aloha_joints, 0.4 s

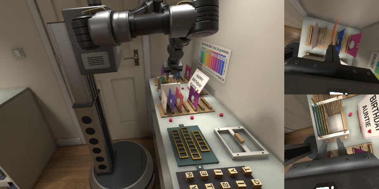R joints 93 12 -110 112 -43 -8 -85, 432 39 168, 0 47 -88, 100 0 1, 32. L joints 113 21 -135 104 -73 8 75, 518 324 212, 0 39 -92, 100 0 0, 0. Torso joints 804. Base. Camera 235 -813 515, 0 88 -47, 100 -5 -8
[1.974, 0.361, -2.354, 1.809, -1.276, 0.136, 1.304, 0.00, 1.627, 0.217, -1.925, 1.948, -0.748, -0.133, -1.488, 0.29, 0.804, 0.000, 0.000, 0.000]

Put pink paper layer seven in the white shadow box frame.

[2.141, 0.285, -2.305, 1.904, -1.292, 0.314, 1.400, 0.00, 1.641, 0.477, -1.969, 2.038, -0.724, -0.067, -1.672, 0.29, 0.803, 0.000, 0.000, 0.000]
